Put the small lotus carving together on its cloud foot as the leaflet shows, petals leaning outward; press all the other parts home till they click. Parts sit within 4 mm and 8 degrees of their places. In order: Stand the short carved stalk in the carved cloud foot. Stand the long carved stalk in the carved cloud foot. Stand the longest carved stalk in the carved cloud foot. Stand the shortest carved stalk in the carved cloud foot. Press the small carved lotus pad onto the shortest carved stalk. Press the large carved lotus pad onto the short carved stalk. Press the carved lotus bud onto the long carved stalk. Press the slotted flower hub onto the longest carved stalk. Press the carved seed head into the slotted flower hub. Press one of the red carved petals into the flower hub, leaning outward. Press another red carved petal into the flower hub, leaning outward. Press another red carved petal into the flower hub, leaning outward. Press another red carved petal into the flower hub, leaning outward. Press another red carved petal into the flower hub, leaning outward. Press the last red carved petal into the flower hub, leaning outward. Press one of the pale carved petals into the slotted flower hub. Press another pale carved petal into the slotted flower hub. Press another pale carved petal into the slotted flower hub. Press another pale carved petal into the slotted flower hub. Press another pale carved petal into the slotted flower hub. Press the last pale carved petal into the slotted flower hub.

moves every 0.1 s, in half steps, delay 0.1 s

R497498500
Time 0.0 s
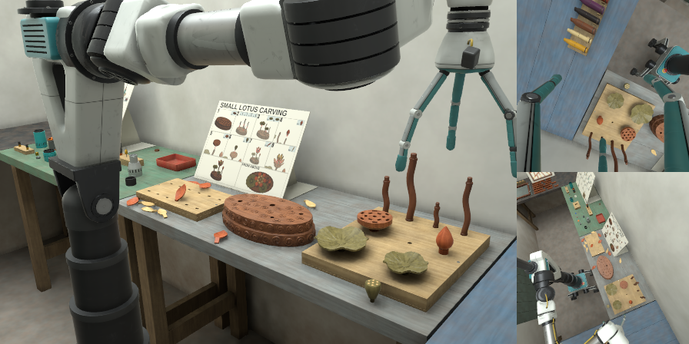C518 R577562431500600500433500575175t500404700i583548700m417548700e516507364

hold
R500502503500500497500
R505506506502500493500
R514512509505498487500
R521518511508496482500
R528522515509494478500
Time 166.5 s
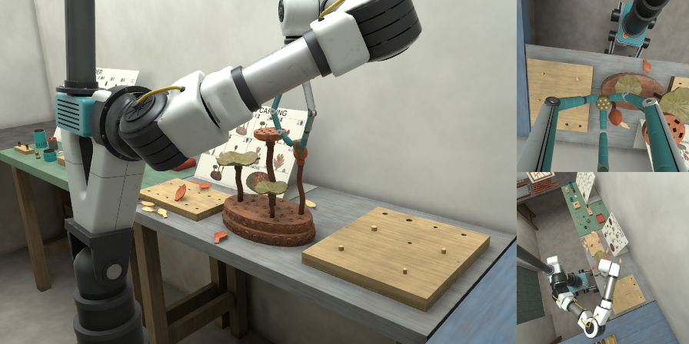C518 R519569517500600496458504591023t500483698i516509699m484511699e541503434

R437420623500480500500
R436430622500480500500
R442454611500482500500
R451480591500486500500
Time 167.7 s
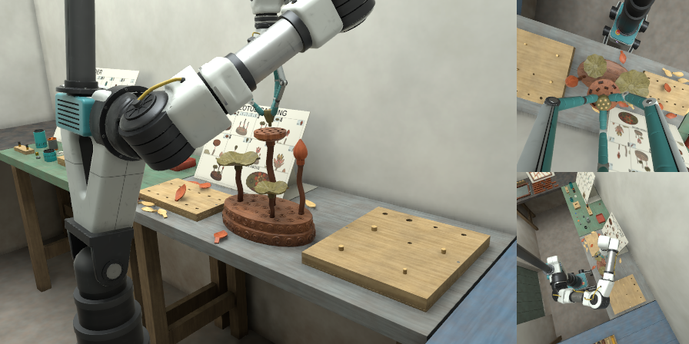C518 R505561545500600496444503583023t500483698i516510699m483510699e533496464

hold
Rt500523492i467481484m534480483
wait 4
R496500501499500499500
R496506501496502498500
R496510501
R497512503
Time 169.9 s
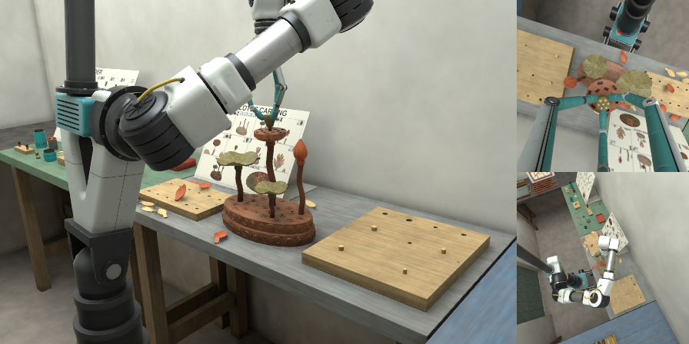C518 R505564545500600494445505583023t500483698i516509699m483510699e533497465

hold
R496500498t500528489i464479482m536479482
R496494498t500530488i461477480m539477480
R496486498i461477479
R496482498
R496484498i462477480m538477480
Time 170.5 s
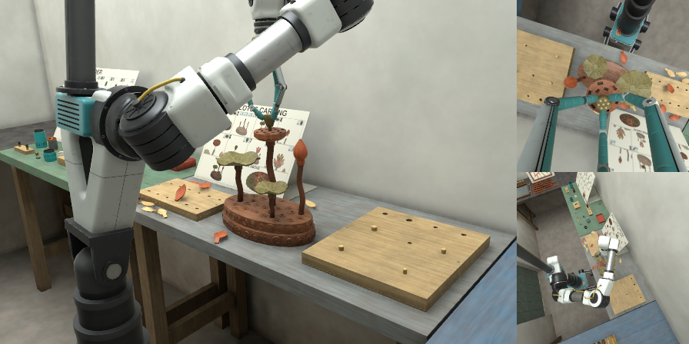C518 R505563545500600494445505583023t500483698i515509699m483510699e533496465

hold
R497496500
hold
R497498500
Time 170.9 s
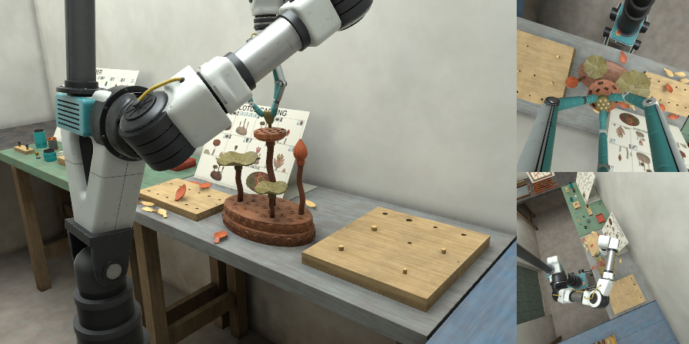C518 R505561545500600494445505583023t500483698i515509699m483510699e533496465

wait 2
R499502499504492502500
R499504499507486505500
R500506497511482506500
R499506499511482506500
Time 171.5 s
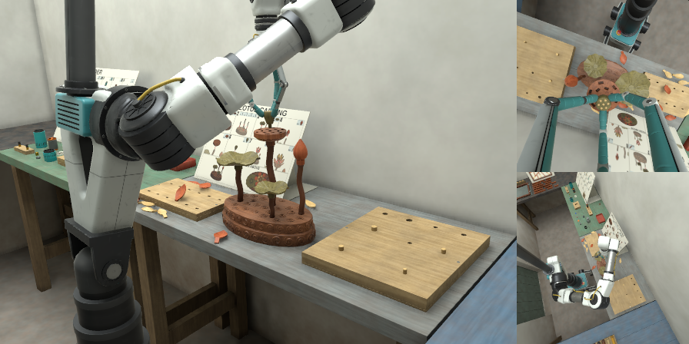C518 R505562545499600496441503581023t500483698i515509699m483510699e533496463

R497504500508484503500
R497504500506490503500
hold
hold
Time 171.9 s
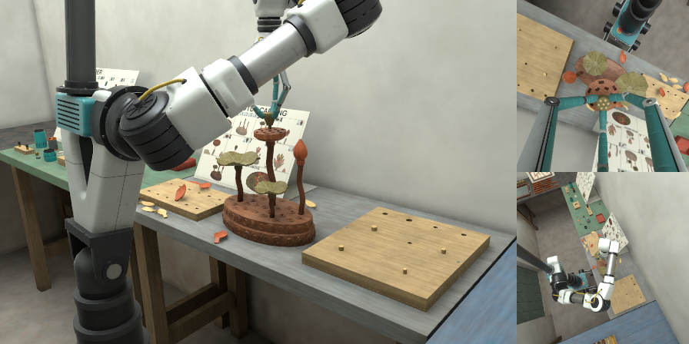C518 R505563545497600501435497576023t500483698i515509699m483510699e536499460

Rt500529489i462478480m538478481
hold
R497498500
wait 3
R497500500500500497500
R496502501
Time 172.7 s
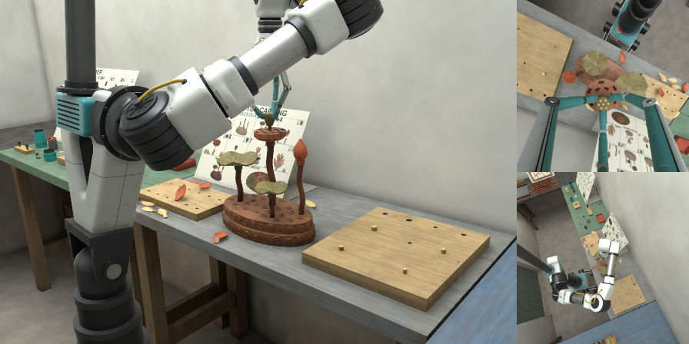C518 R505563545496600501435497576023t500483698i515509699m483510699e536499460

R496504501
R496506501
R497506500
R497508500t500528489i463479481m537478481
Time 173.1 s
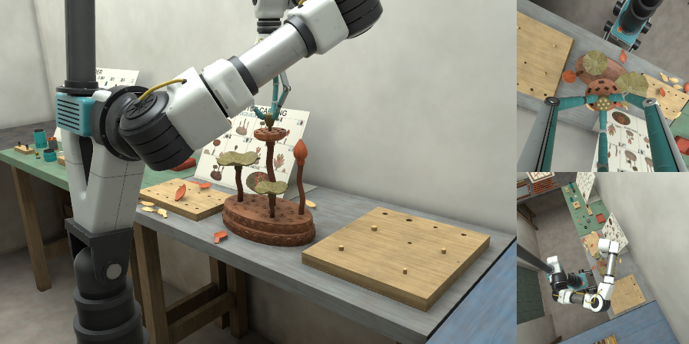C518 R505563545497600501435498576023t500483698i515509699m483510699e536499460

R497510500
R497512500
R497512500i462478480m538478480
R496512498
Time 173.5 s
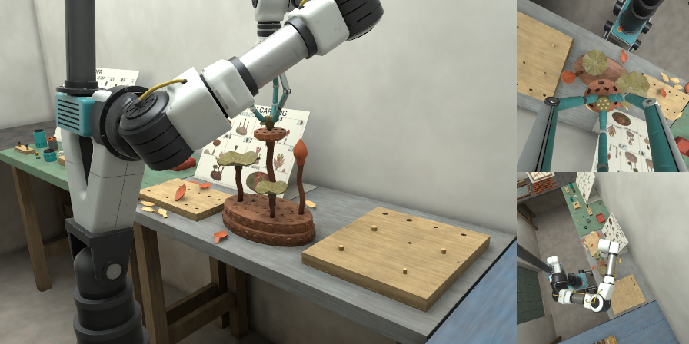C518 R505565545497600501435497576023t500483698i515510699m483510699e536500460

R496514498
R497512500
hold
hold
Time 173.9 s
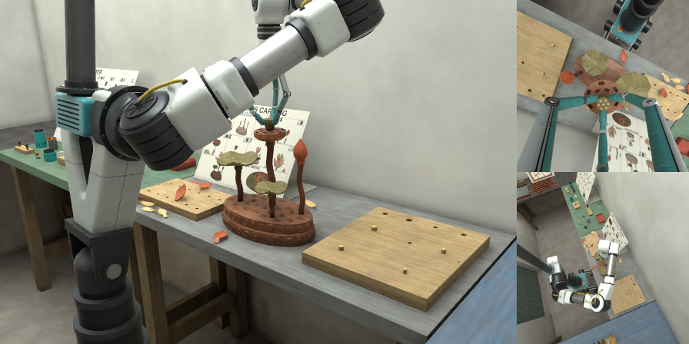C518 R505567545497600501435497576023t500483698i515510698m483510698e537500460

Rt500522492i470482486m530483486
R497506500t500508498i489494497m511494497
Rt500499500i501500500m500500501
R497504500t500499500i501500500m499500500
R497498500t500498500i501501500m499501500
R497486500t500498500i501501500m499500500
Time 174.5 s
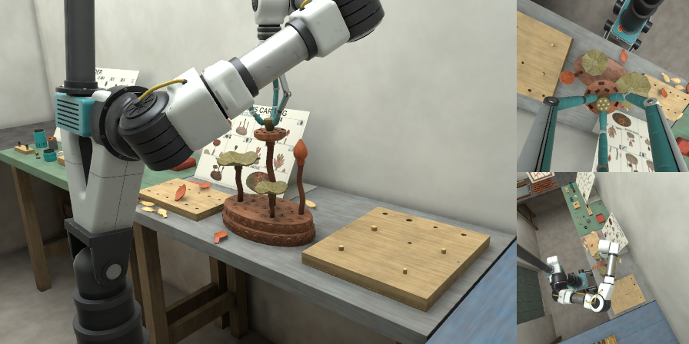C518 R505567545497600501435497576027t500481698i517510699m481511699e537501460

R497472500m499500500
R497466500500498500500
R499468501500492500500
R500476506500482500500t500499500i502501500
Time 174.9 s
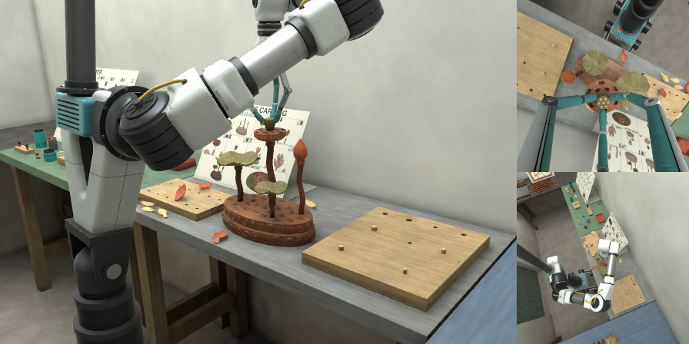C518 R505564545497600501435497576030t500479698i518511699m480512699e536500460

R504482510501464499500t500498501
R509484516501444499500t500497501m499501500
R516486520501426499500i501500500
R519488523501414499500
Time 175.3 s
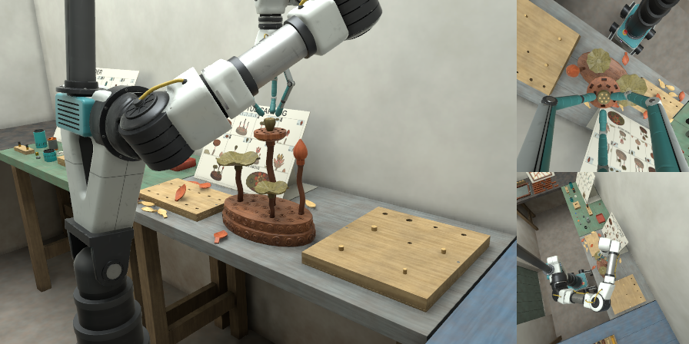C518 R506561546497600501423497563033t500477699i520512699m480512699e536500461

R520492525501408499500
R520494525501404499500
R520500525501404499500e505522520
R520506525501404499500e505522517
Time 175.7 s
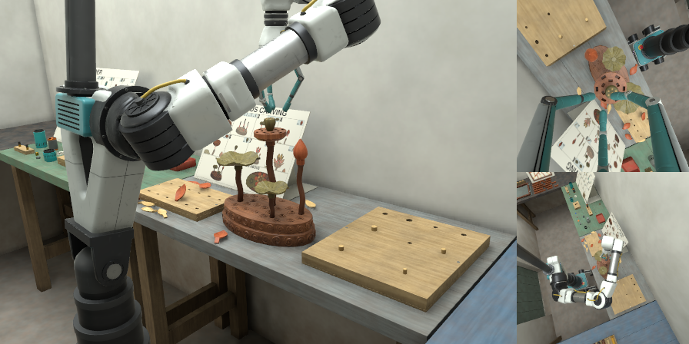C518 R510559550497600501402497519035t500476699i520512699m479512699e537503466

R520514525501404499500
R520522525504404499500
R520528525504404499500
R522532523504404499500
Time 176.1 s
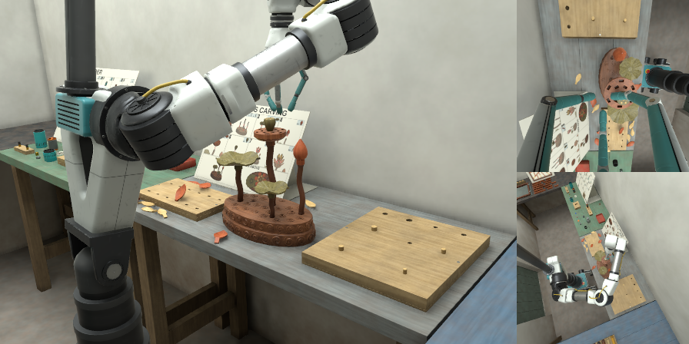C518 R514561554497600500406497465035t500476699i521512699m479512699e537507469

R520534525501404499500
R520534525501404499500
R520534525501404499500
R520534525503404500500
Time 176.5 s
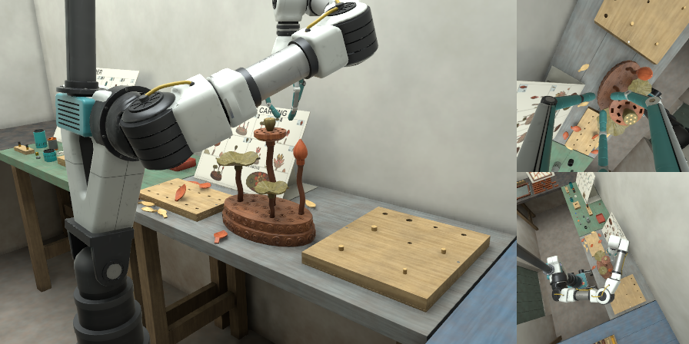C518 R518566558497600500438498422035t500476699i521512699m479512699e539513473

R520534525503404500500
R520536525503404500500
R522542526504404499500e502528517
R520550525503404500500
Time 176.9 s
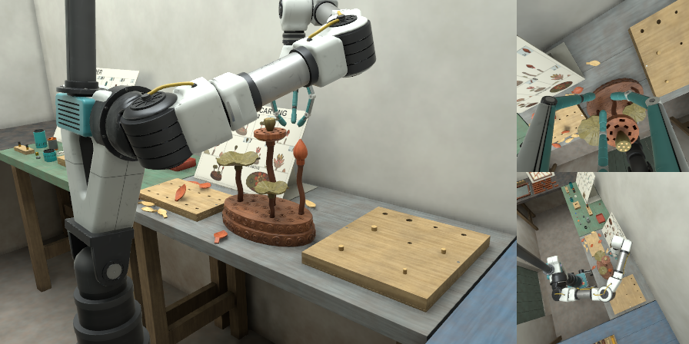C518 R522572562497600499487499401035t500476699i521512699m479512699e539518476

R522564523503404500500
R522580523503404500500
R523592525503404500500
R520598525503404500500
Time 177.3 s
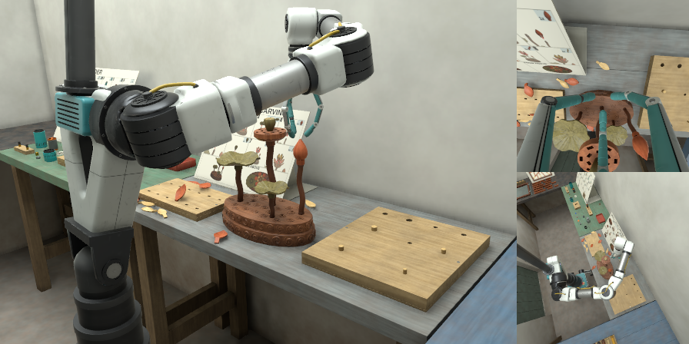C518 R526582566497600499540501408035t500476699i521512699m479512699e540524479

R520600525504404499500
R520602525504404499500
R520604525503404500500
R520604525503402500500
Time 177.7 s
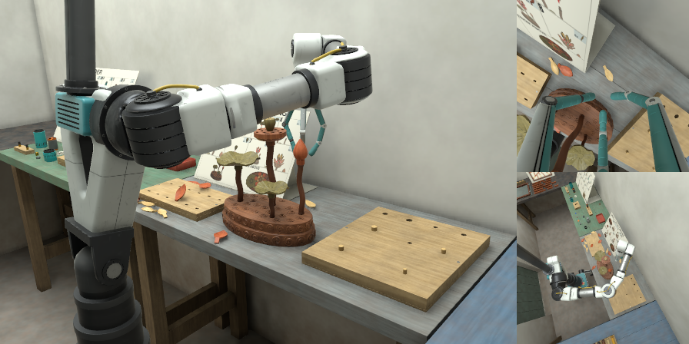C518 R530598570497600499581502442035t500476699i521512699m479512699e540533482

R520604525503404500500
R522602524503404500500
R519598521503412500500
R518590519503422500500
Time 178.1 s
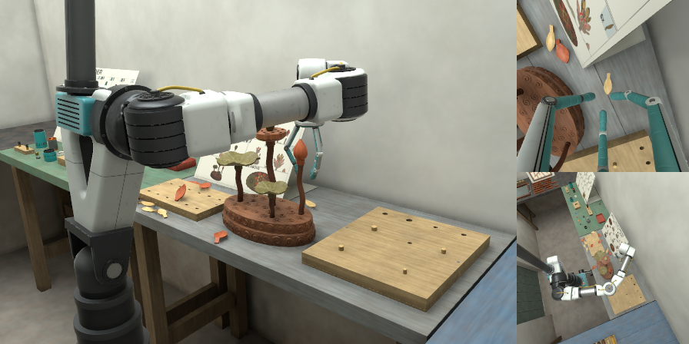C518 R534616574497600499600503493035t500476699i521512699m479512699e539543486

R512572513503442500500
R507550510503462500500
R501528504501480499500
hold
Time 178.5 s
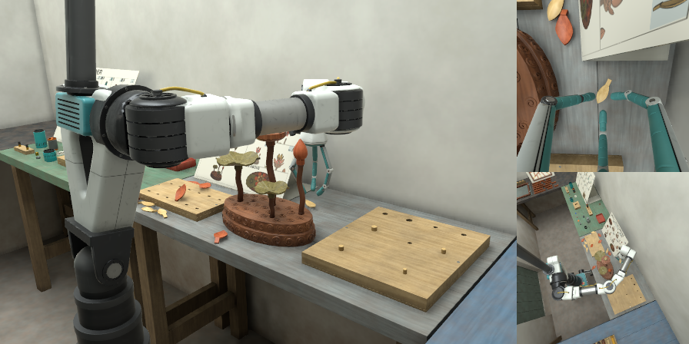C518 R536629577497600498596504529035t500476699i521512699m479512699e538550488

hold
R497500500500498500500
hold
hold
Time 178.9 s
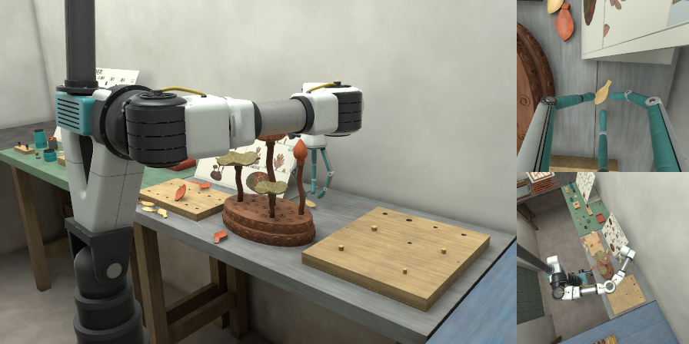C518 R537630577497600499594503533035t500476699i521512699m479512699e538550489

hold
R500506500500502500500t500502500i498498500m502498500
R503514497t500506499i492495498m508495498
R504524499500504500500t500501500i498499500m502499500
R504526499t500498501i502502501m498501501
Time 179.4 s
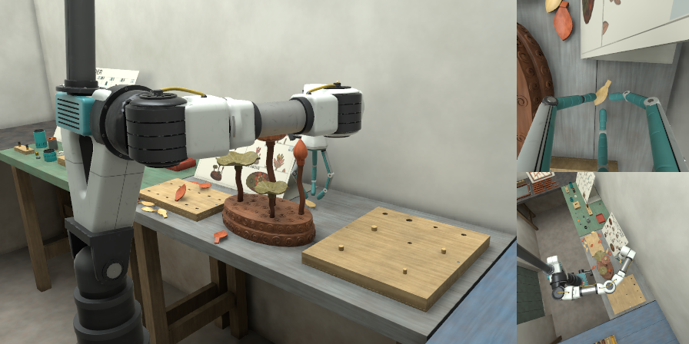C518 R537632577497600499594503533025t500480699i516509698m484509698e537551489

R501524499
R500522500
R499516499i501500500
R499512499
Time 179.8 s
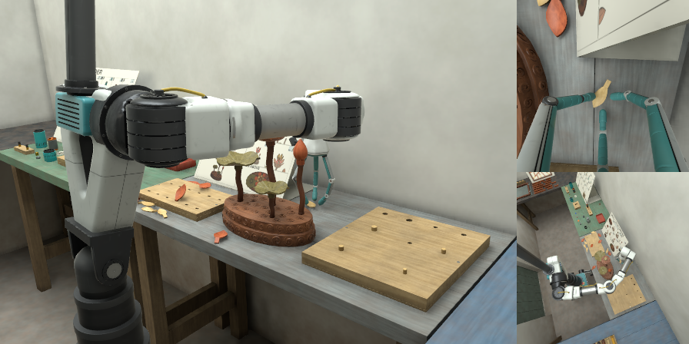C518 R538636577497600499595504532033t500477700i520512700m480511700e537553489

hold
hold
hold
hold
